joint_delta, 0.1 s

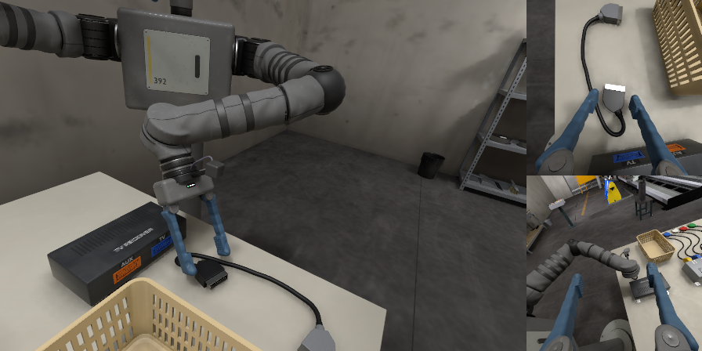R joints 91 42 -29 141 -120 108 24, 350 -64 475, 54 67 -51, 73 -68 -13, 124. L joints 87 21 -104 100 -159 112 85, 583 116 45, 41 33 -85, 63 -78 0, 62. Camera 991 124 431, -88 17 -44, 13 98 13

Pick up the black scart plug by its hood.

L496496482487510469518495
